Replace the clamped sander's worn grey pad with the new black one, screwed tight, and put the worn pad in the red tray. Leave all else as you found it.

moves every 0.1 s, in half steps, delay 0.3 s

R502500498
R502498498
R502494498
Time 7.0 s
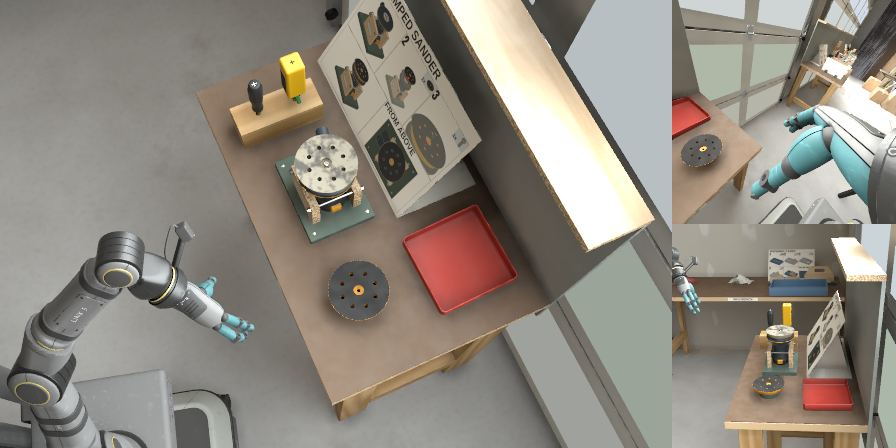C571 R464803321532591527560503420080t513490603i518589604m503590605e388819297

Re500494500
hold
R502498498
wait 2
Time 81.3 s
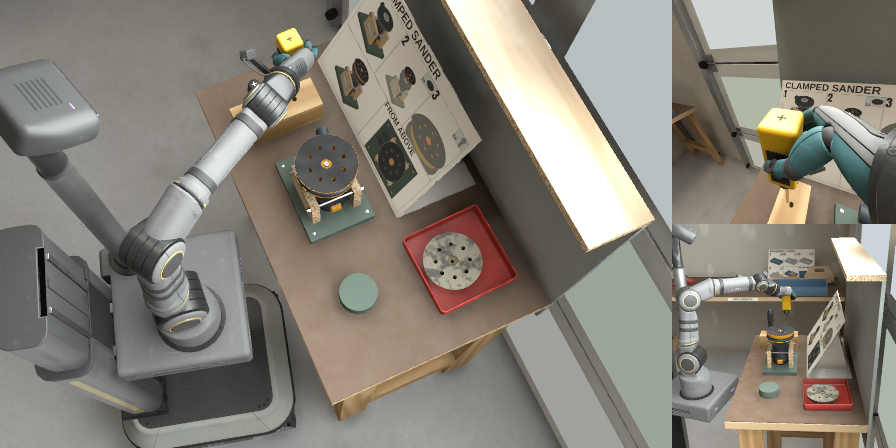C571 R485830454468565568591500542036t512515604i518564605m503564605e431808345

hold
R502496496
hold
hold
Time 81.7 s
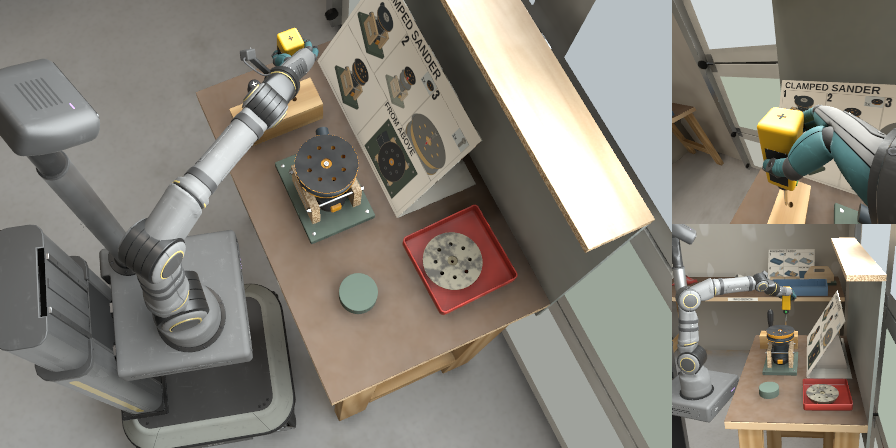C571 R485831454468566569591500542036t514515604i518564605m503564605e431808345

hold
R502508496500502492500
R502516496498504488500
R500516498498504488500
R500508498t503533488m501488496
hold
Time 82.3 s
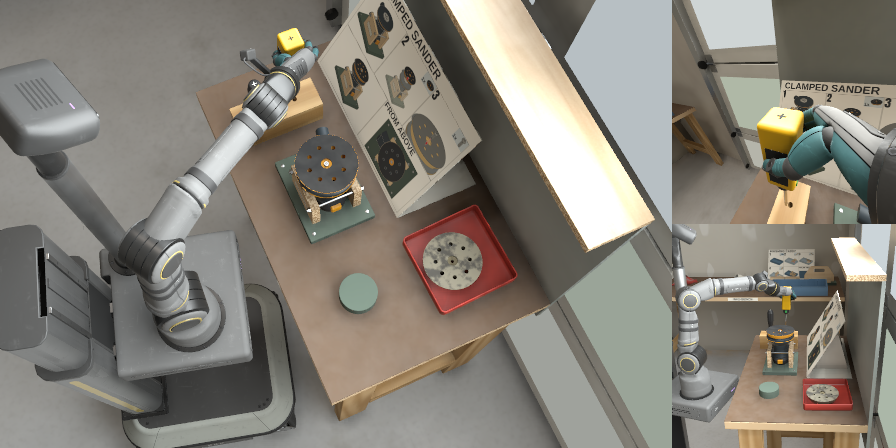C571 R485831453469566569591500541036t514515604i518564605m503564605e431808345

hold
hold
R502502498
R502508498
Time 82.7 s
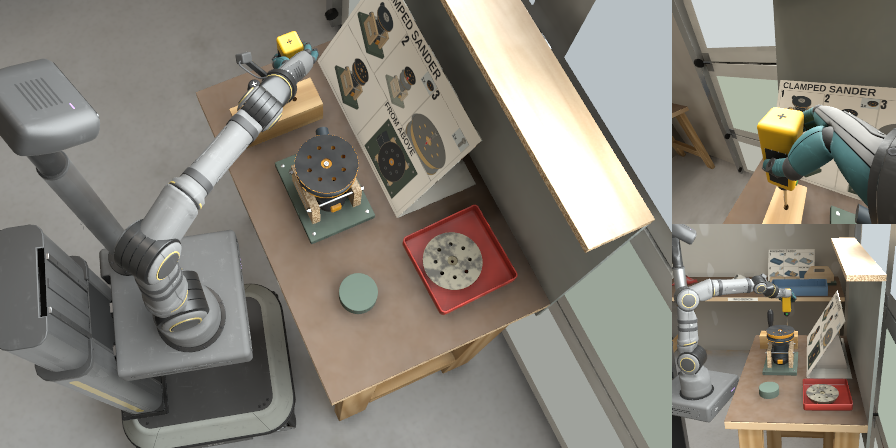C571 R485833453474568569592495540036t514515604i518564605m503564605e430808345

R502512498
R502514496
R502512496t502533488
R502512496
hold
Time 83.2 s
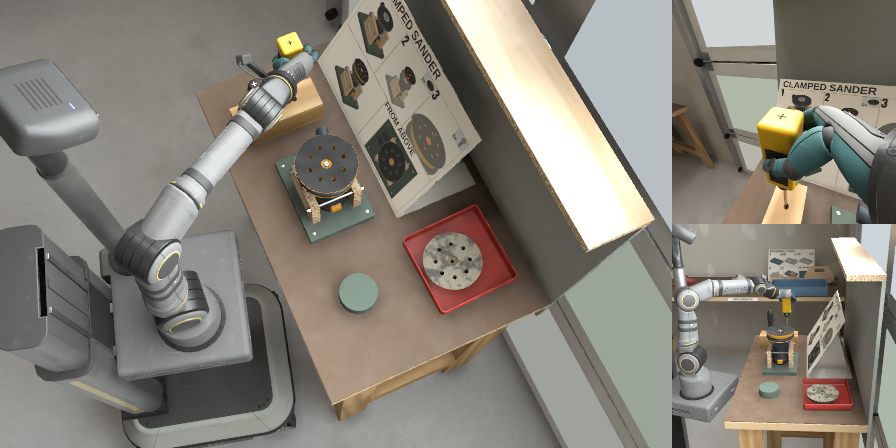C571 R485835454474568569592495540036t514515604i518564605m503564605e430808345

R500504498
hold
hold
hold
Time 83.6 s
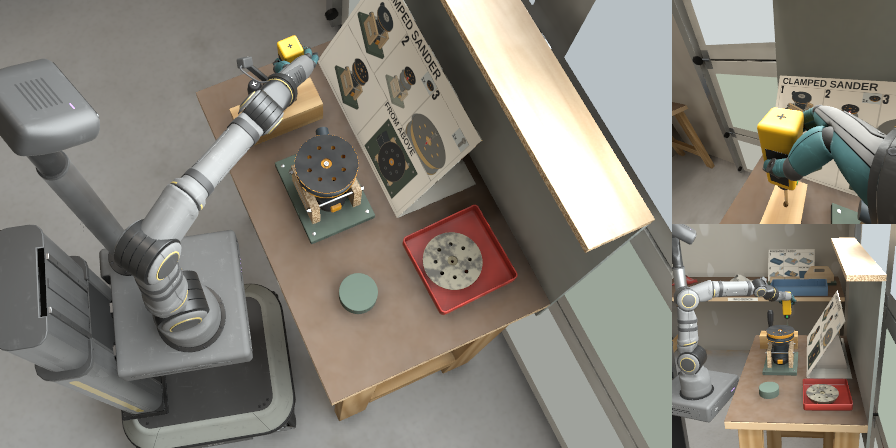C571 R485837453474568569592495540036t513515604i518564605m503564605e430808344

R502518496
R502540496
R502560498
R502564498
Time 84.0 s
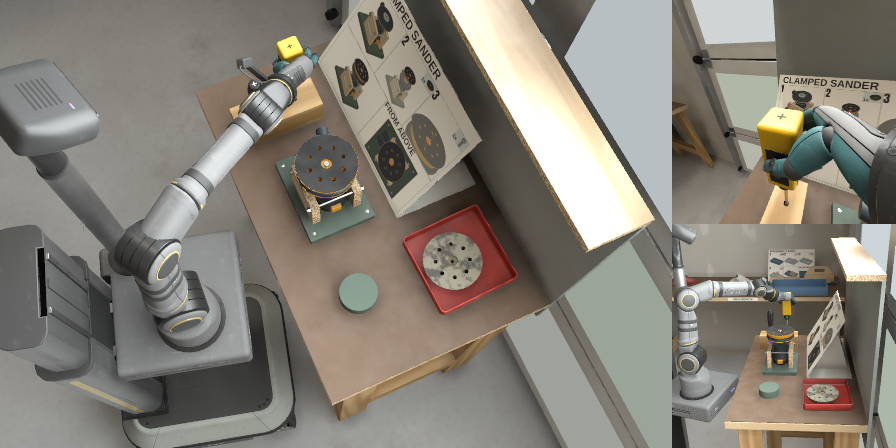C571 R485837453474568569592495540036t513515604i518564605m503564605e430808344

R502556498
R502542496
R502522496
hold
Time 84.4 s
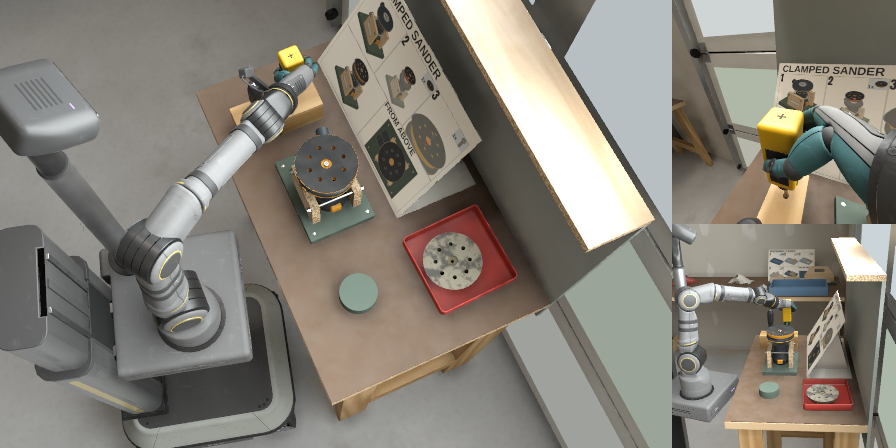C571 R485847453474568569592495540036t513515604i518564605m503564605e431808345

hold
hold
R502500498t502525493i500484496m500490497
Rt500509498i500494499m500497499
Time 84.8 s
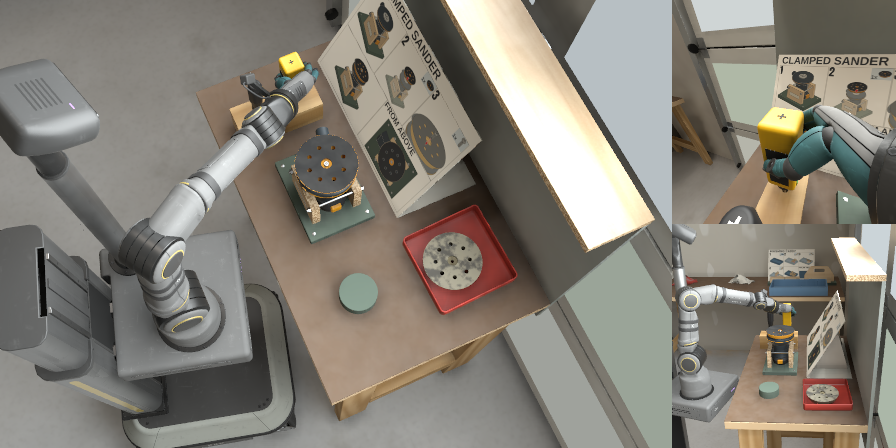C571 R485852453474568569592495540036t513515604i518564605m503564605e432808345

Rt500499500i500501500m500501500
Rt500499500i500501500m500501500
Rt500499500i500502500m500502500
Rt500499500i500502500m500502500
Rt500494500i500506500m500505500
Rt499490500i500509500m500509500
Rt499493500i500506500m500506500
hold
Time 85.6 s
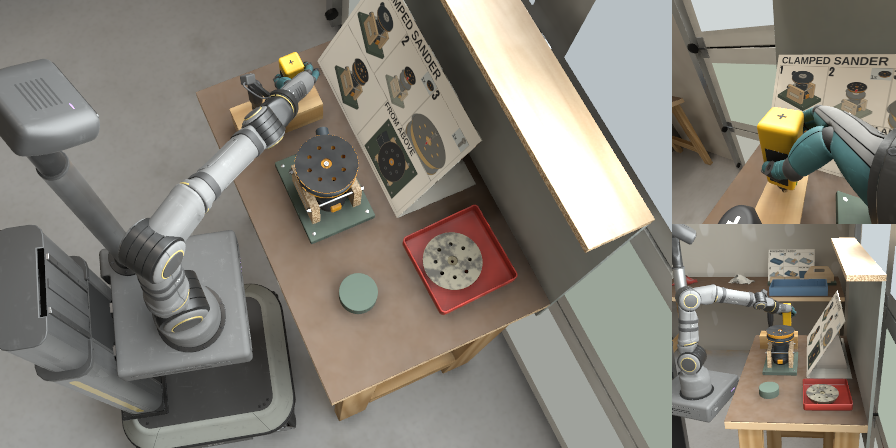C571 R485852453474568569592495540041t513512604i518566605m503567605e432808345

Rt500498500i500502500m500502500
R502496496504500508500t500497500i500504500m500504500
R506492490506498514500t500497500
R515474470506498514500
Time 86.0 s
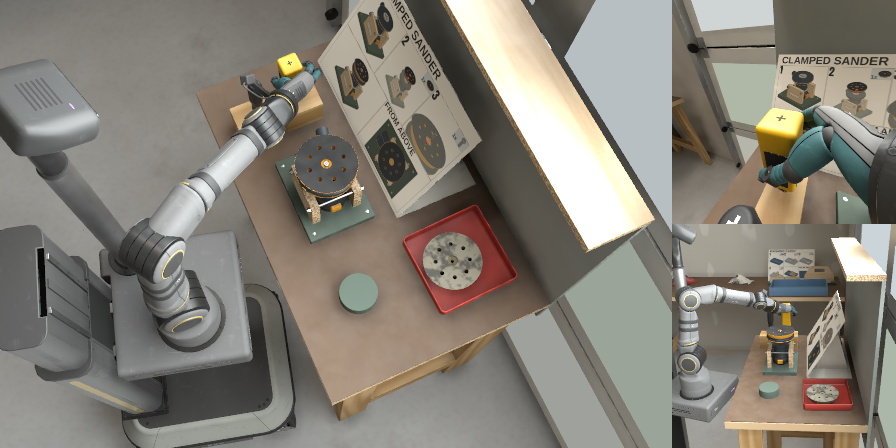C571 R485852453474568569592495540057t513504604i518574606m503574606e432808345

R523456452
R525446442
R525450444
R517466462
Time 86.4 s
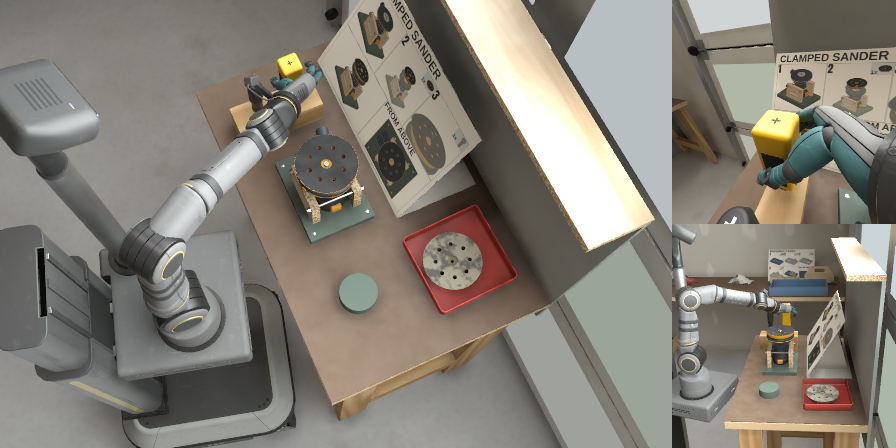C571 R486850452469565570591500540063t512502604i518577606m503577606e431808345

R510484480
hold
hold
hold
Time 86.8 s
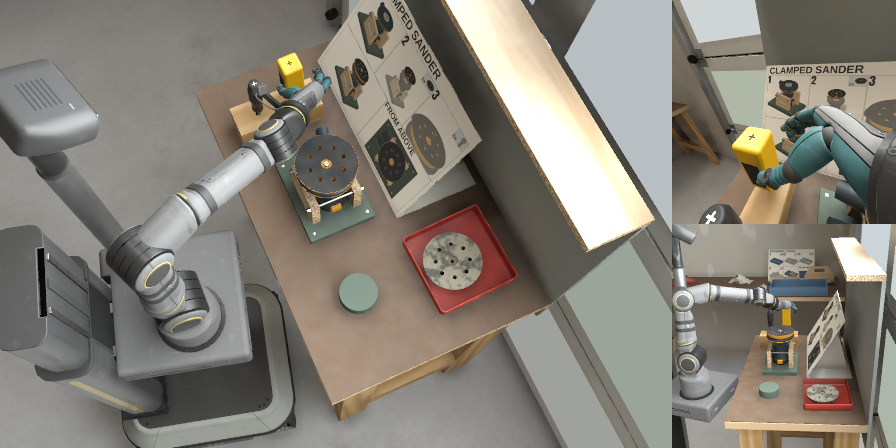C571 R490842443469564570591500540063t512501604i518578606m503577606e427808342

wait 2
R506486494490500494500t500501500i500499500m500499500
R508472492478498490500t500502500i500498500m500498500
R506458496468498485500t500505501m500499500
R498454506462498483500t500502500m500498500
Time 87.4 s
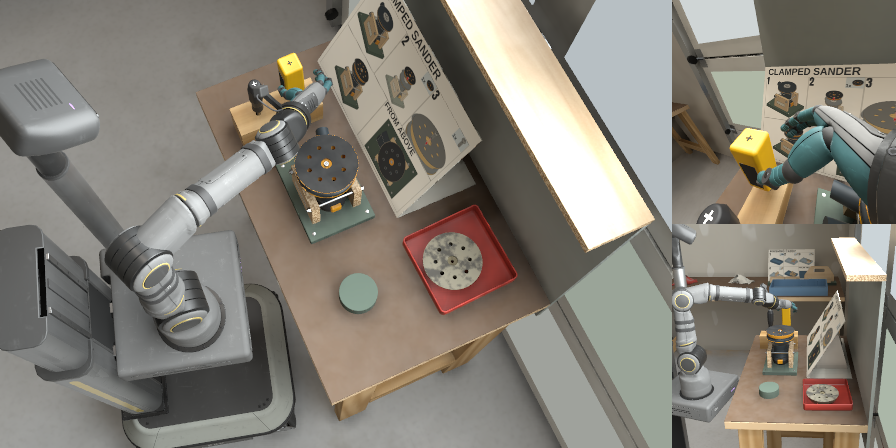C571 R490842442469564570591500541063t512501604i518578606m503577606e426808342

R488454520458498481500t500504500i500499500m500499500
R479456532458498479500t500508500i499495500m500497500
R471462543458498479500t500501500i500499500m500499500
R467468551460498479500t500506500i500496500m500496500
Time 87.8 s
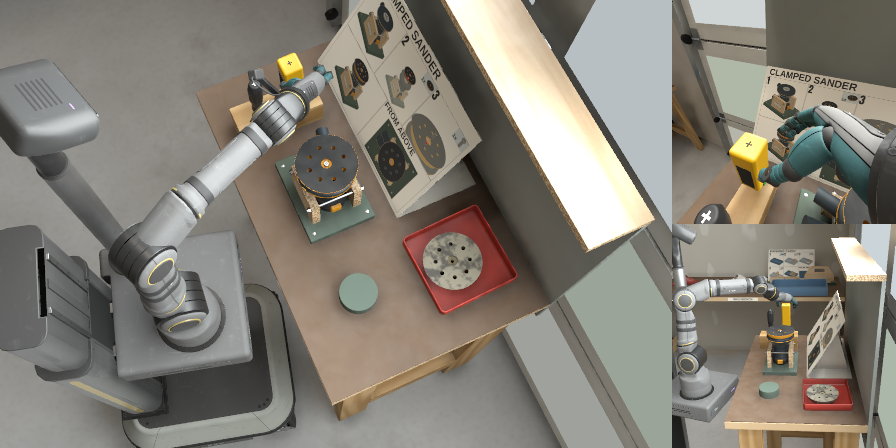C571 R490835442474578556591500542058t513505605i518576606m503576606e428808343

R463476557460500479500t500498500i500499500m500498500
R459488561460500479500t500499500i500498500m500498500
R457502563460500479500m500499500
R455518563460500479500i500501500
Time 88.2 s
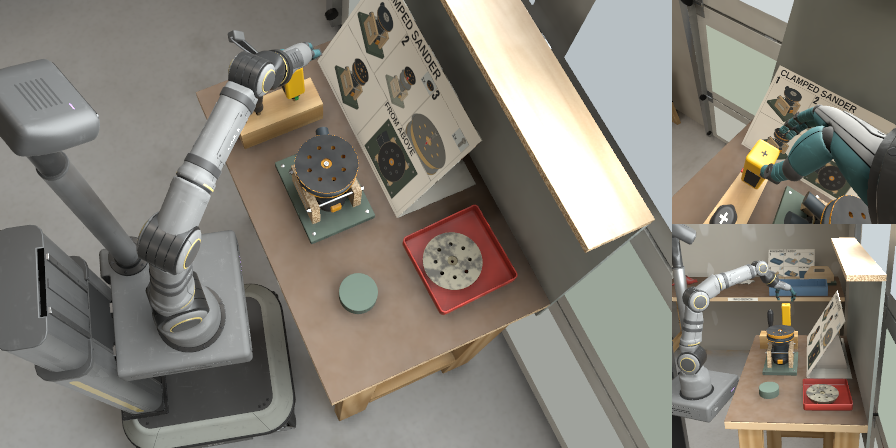C571 R485830449483593534590500543050t513510605i518572606m503573606e438809349

R457534559460500479500i500499500m500499500
R459552551458498479500
R463572539458498479500
R469590527458498481500
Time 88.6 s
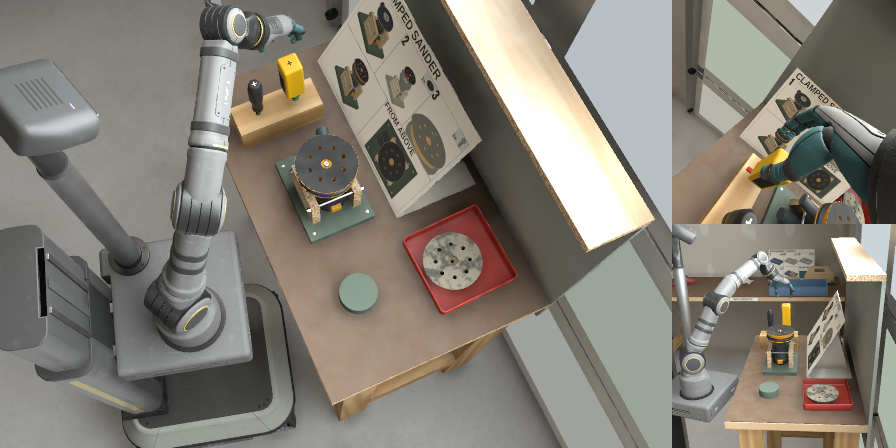C571 R478831459495599511590500543051t512508605i518572606m503571606e448816367

R480608514460498481500
R490618502464498483500
R498610490474498487500e518496492
R504592482486500492500
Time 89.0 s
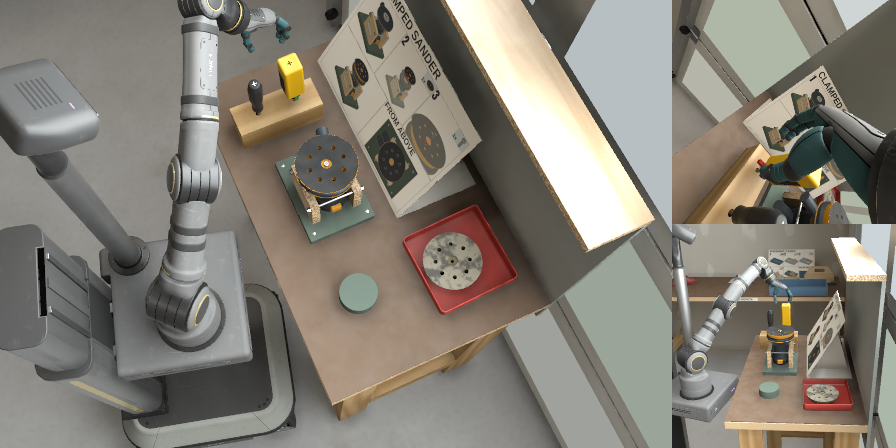C571 R472843465507599486590500544050t512508605i518571606m503571606e444828385

R510572478494500498500
R512556476
R515536472
R515516470
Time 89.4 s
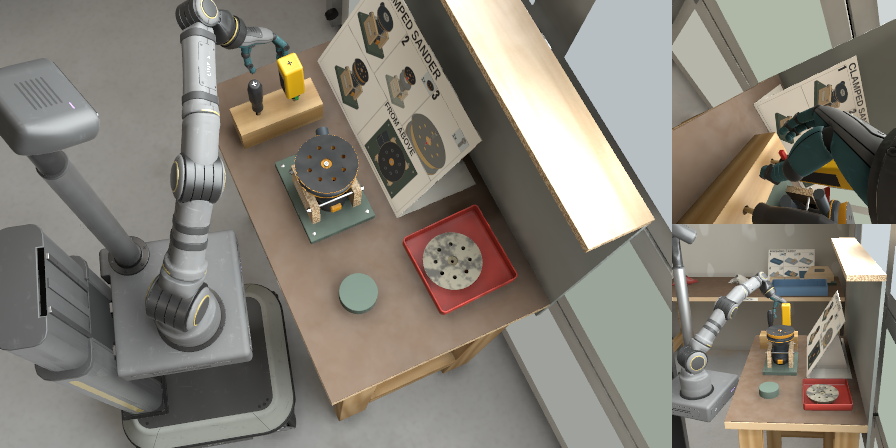C571 R472862464514595472589500545050t512508605i518571606m503571606e445829386

R515504470
R513500472
R510498480
hold
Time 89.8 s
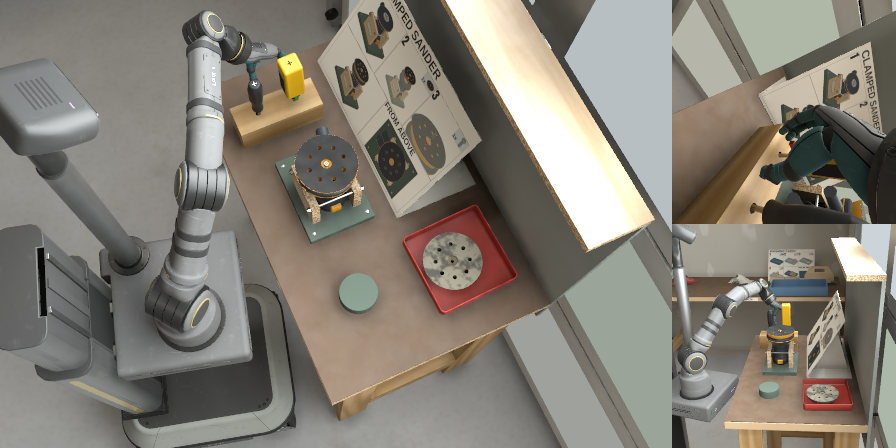C571 R474868459514595471589500545050t512508605i518571606m503571606e448825381

hold
hold
hold
R492496518
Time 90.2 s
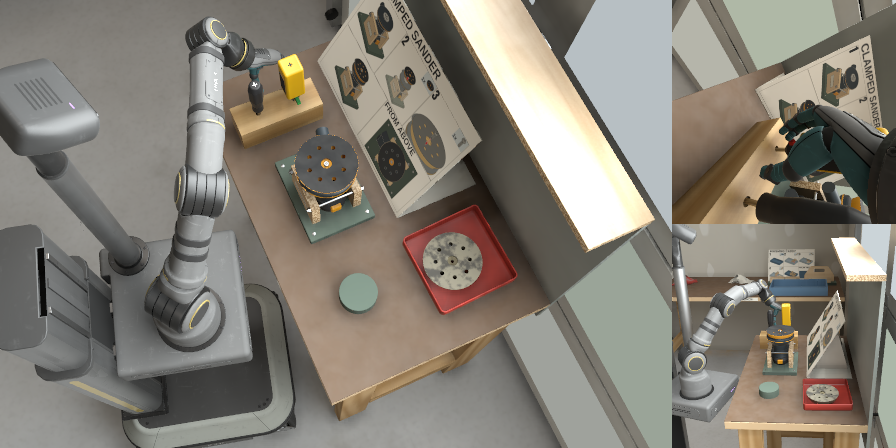C571 R475868457514595471589501545050t512508605i518571606m504571605e448822377

R483488536
R477460546
R481428540504500502500t500498500i500502500m500502500
R494400524516500506500
R506392510528502513500t500497500i500503500m500503500
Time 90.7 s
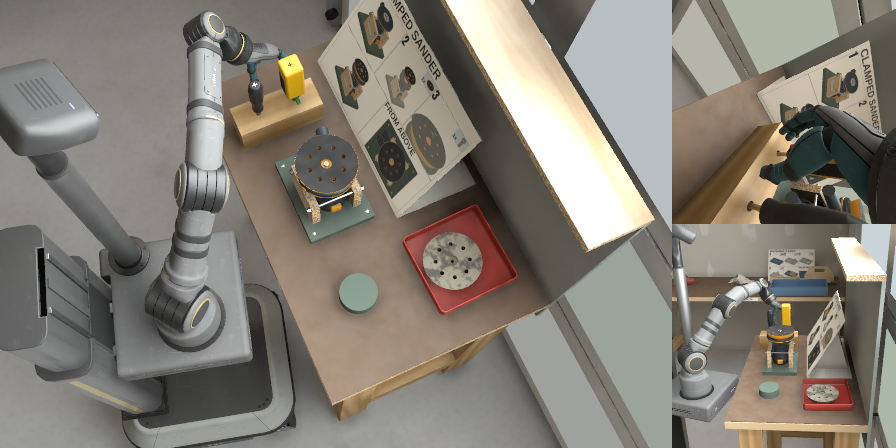C571 R474867459514595471589501545050t512508605i518571606m503571606e448824380

R516396500538502517500
R522406496542502519500t500497500i500503500m500503500
R524418492542502519500t500497500
R526430489542502519500t500497500i500503500m500503500
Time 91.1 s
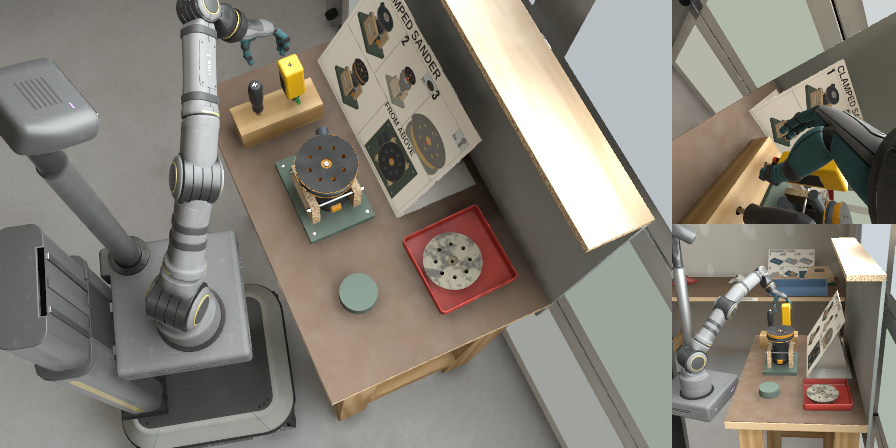C571 R472851465509598481590501544055t512506605i518573606m503573606e445828385

R526442485542502519500t500497500i500503500
R528452479542500519500t500496500i500503500m500503500
R529460473544500521500i500503500m500503500e514458408
R531466465544502521500t500497500i500503500m500503500
